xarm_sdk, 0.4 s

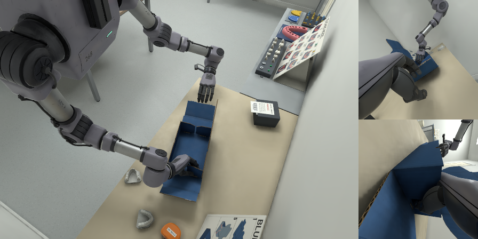R 427 -74 20, 69 9 -72, -5 100 7, 0, tips 13 40 123, 21 54 125, 5 52 126, -11 51 122, -29 53 109. L 371 319 65, 3 -56 -83, -5 83 -56, 43, tips 15 -18 124, 23 -76 125, 5 -76 125, -13 -76 122, -34 -77 109. Base. Camera 479 -512 944, -16 59 -79, 96 29 3
right.set_servo_cartesian([427.1, -74.3, 20.0, 174.4, 43.5, 179.1])
right.set_gripper_position(0)
right.move_thumb(12.8, 40.2, 123.4)
right.move_index(21.0, 53.9, 125.1)
right.move_middle(5.0, 51.9, 125.9)
right.move_ring(-11.1, 51.0, 121.9)
right.move_little(-29.4, 53.2, 108.9)
left.set_servo_cartesian([370.8, 319.5, 65.0, -145.9, 0.0, -176.5])
left.set_gripper_position(380)
left.move_thumb(15.0, -17.9, 124.1)
left.move_index(23.1, -75.9, 125.4)
left.move_middle(5.0, -75.7, 125.0)
left.move_ring(-13.4, -76.3, 121.8)
left.move_little(-34.3, -76.7, 108.9)
base.move(0.0, 0.0, 0.0)

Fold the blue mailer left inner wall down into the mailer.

right.set_servo_cartesian([424.0, -74.0, 12.6, 174.3, 43.9, 179.3])
right.move_thumb(17.2, 58.2, 116.5)
right.move_index(19.9, 44.1, 121.2)
right.move_middle(5.0, 45.5, 123.0)
right.move_ring(-11.2, 48.7, 120.8)
right.move_little(-29.2, 53.3, 108.9)
left.set_servo_cartesian([368.0, 320.1, 64.3, -146.0, -0.1, -176.5])
left.set_gripper_position(379)
left.move_thumb(15.1, -17.9, 124.1)
left.move_index(23.2, -75.9, 125.3)
left.move_middle(5.0, -75.8, 125.0)
left.move_ring(-13.5, -76.5, 121.8)
left.move_little(-34.2, -76.9, 108.9)
base.move(0.1, -0.1, 0.0)
